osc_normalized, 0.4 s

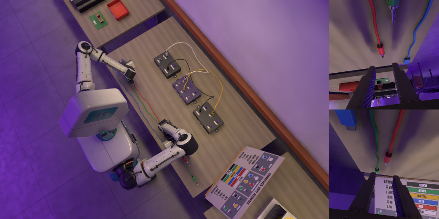R 338 -285 58, 2 -86 -52, 100 3 0, 36. L 324 543 58, -2 81 -59, -100 -2 0, 36. Base. Camera 237 -371 1459, 11 29 -95, 84 -53 -6

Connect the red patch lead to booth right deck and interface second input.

[0.011, 0.006, -0.133, 0.000, -0.001, -0.014, 0.65, 0.007, 0.004, -0.127, 0.000, 0.000, 0.000, 0.66, 0.000, 0.000, 0.000]
